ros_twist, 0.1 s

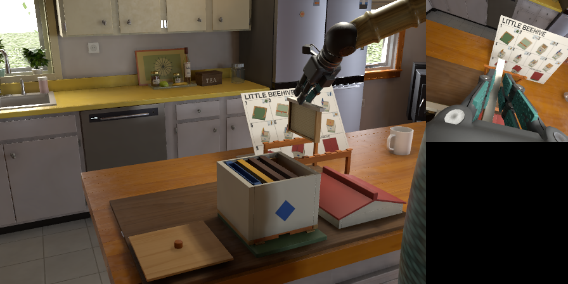R 833 -191 318, 68 0 -74, -1 -100 0, 17. Base. Camera -205 550 567, 88 -37 -30, -39 -92 -1

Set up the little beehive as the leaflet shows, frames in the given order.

twist: {linear: {x: -0.167, y: 0.160, z: 0.031}, angular: {x: 0.00, y: 0.00, z: 0.00}}
gripper: {position: 0.013}
cmd_vel: {linear: {x: 0.000, y: 0.000}, angular: {z: 0.00}}
